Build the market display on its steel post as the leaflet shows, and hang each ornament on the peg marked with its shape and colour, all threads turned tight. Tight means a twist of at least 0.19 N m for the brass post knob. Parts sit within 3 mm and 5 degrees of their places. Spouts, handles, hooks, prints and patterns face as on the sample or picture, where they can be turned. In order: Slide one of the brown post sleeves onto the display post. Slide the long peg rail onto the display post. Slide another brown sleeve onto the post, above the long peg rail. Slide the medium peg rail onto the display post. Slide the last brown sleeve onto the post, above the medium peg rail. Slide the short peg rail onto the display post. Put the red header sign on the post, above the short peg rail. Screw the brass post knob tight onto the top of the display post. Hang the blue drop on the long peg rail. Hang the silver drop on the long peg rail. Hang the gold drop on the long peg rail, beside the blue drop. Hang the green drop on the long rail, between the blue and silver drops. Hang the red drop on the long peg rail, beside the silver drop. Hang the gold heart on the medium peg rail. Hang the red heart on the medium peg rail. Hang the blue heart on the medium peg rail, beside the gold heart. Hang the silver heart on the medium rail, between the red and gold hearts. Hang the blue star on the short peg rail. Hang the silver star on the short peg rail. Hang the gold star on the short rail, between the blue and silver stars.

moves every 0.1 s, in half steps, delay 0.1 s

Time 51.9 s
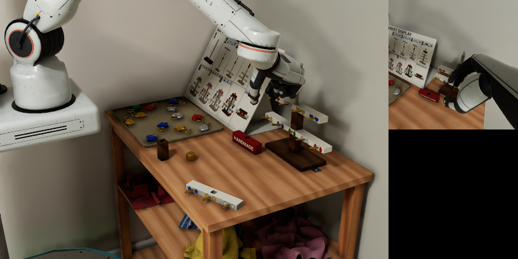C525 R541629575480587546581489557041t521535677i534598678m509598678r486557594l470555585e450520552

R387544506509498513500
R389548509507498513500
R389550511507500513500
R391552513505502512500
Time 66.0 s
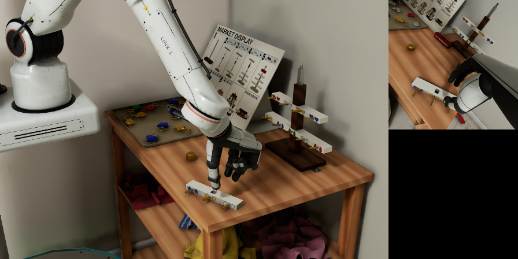C525 R514669531492599508564499576042t522535677i534598678m509598678r486557593l469555584e448526535

R498502502498498500500
hold
hold
R498510502
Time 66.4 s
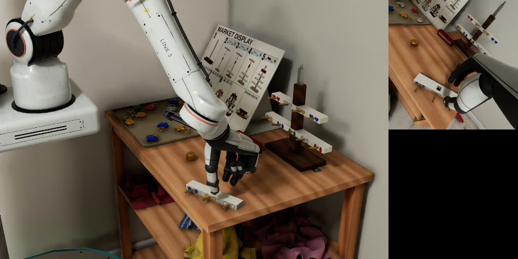C525 R514670531493600506563500577042t522535677i534598678m509598678r486557593l469555584e448526535

R498522502
R500530502
R500528502
R498526502
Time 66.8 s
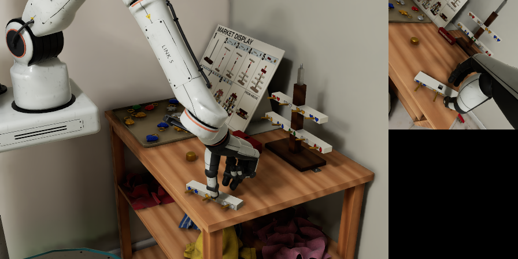C525 R514676531493600506563500577042t522535677i534598678m509598678r486557593l469555584e451530533

R498522502
R498514502
hold
hold
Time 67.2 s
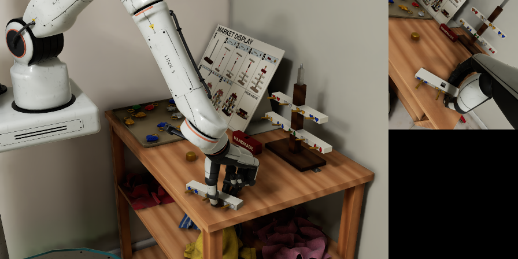C525 R514680531493600506563500577042t522535677i534598678m509598678r486557593l469555584e452532532

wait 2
Rt500505500i500495500m500496500
hold
Rt499505500i500495500m500496500
Rt499504500i500495500m500496500
